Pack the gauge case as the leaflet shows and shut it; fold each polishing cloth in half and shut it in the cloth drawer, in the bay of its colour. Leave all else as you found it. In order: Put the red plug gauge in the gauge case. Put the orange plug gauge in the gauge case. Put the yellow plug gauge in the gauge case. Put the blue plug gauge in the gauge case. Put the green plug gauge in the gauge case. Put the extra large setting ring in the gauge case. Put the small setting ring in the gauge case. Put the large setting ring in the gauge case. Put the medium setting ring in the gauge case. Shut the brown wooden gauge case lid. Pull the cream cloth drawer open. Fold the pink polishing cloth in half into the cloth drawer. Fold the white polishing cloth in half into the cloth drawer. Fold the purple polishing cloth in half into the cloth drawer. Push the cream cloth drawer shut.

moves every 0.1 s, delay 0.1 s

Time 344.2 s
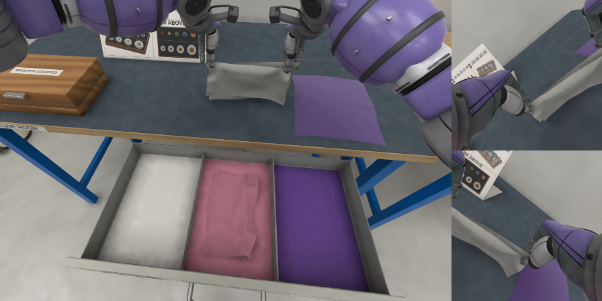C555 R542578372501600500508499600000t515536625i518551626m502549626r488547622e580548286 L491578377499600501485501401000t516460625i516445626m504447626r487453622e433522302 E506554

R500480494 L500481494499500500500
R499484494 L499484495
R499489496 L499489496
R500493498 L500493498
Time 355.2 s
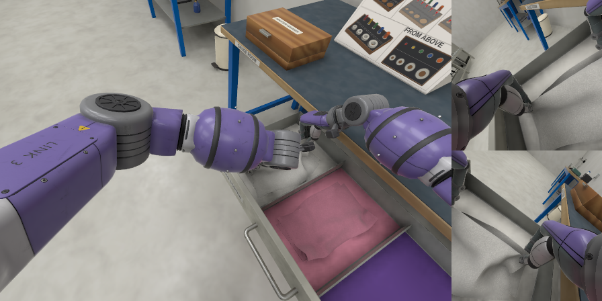C555 R565633351504600493450508586000t517537625i518552626m502547625r488547622e596569264 L521634327503600493545493411000t515460625i516445626m504447626r487453622e460560297 E506554

R496508507 L496507508498500499500
R496507507499500499500 L497506507498500499500
R496507506498500499500 L497506506498500499500
R497506506498500498500 L496506506498500499500
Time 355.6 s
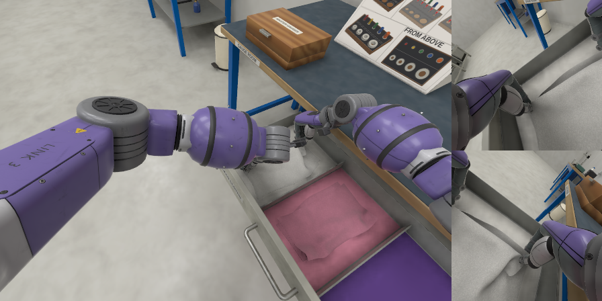C555 R563637354506599491450511586000t517537625i518552626m502547625r488547622e590570269 L520637331505599490545489411000t515460625i516445626m504447626r487453622e459561297 E506554

R497505505498500498500 L496506505498500499500
hold
hold
hold
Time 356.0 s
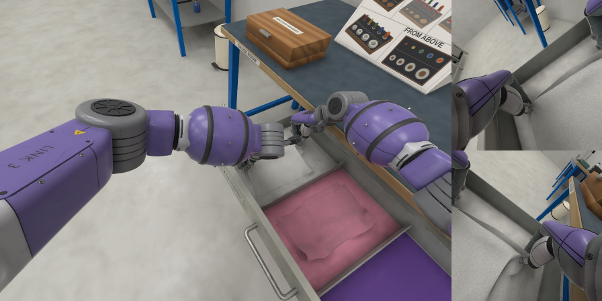C555 R562639356508599488450514585000t517537625i518552626m502547625r488547622e586569272 L518639332506599488545486412000t515460625i516445626m504447626r487453622e458562296 E506554

hold
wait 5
R500500501
R500500502501500501500t500523490i502486494m502495497r499504500 L500500501501500500500t502478490i503514494m500506496r500497500
R499500503502500502500t499505497i502502499m501510500r499513501 L499500502503500501500t501497497i504499499m500492500r500489501
